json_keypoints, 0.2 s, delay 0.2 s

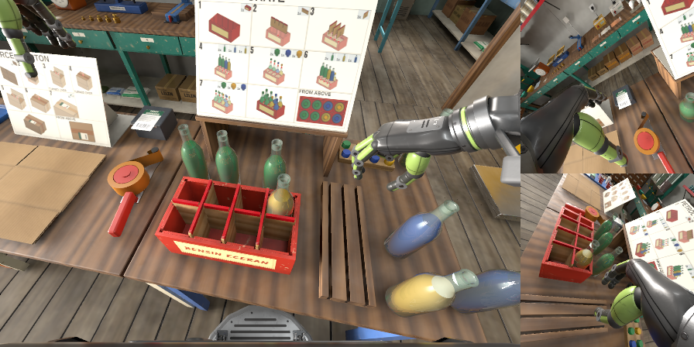R 343 -212 278, 1 2 -100, 56 83 2, 42, tips 15 18 124, 24 75 126, 7 76 125, -10 40 66, -22 39 60. L 522 387 416, 0 0 -100, -100 -1 0, 96, tips 15 12 123, 21 -106 124, 4 -106 125, -13 -107 122, -28 -104 102. Base. Head 0 52. Camera 98 0 600, 62 0 -78, 0 -100 0
{"right": {"points": [341.9, -213.6, 397.6, 325.7, -237.3, 277.0, 360.4, -185.8, 278.2], "thumb": [15.2, 18.2, 124.2], "index": [24.2, 75.0, 125.7], "middle": [6.7, 75.6, 125.5], "ring": [-9.7, 40.5, 65.6], "little": [-21.6, 39.4, 59.6]}, "left": {"points": [522.4, 387.9, 536.0, 463.9, 386.9, 416.3, 579.9, 387.7, 415.8], "thumb": [15.1, 12.0, 123.1], "index": [21.1, -105.6, 124.2], "middle": [4.0, -106.2, 125.3], "ring": [-12.5, -106.9, 121.5], "little": [-28.1, -104.4, 102.2]}, "base": [0.0, 0.0, 0.000], "head": [0.001, 0.901]}

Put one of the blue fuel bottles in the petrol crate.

{"right": {"points": [325.8, -305.6, 396.7, 305.8, -328.2, 276.5, 347.0, -281.8, 276.9], "thumb": [15.3, 18.0, 124.2], "ring": [-9.7, 40.5, 64.9], "little": [-21.5, 39.4, 59.7]}, "left": {"points": [522.4, 387.5, 536.2, 463.9, 386.5, 416.4, 579.9, 387.3, 415.9]}, "base": [0.1, 0.1, 0.000], "head": [-0.001, 0.899]}
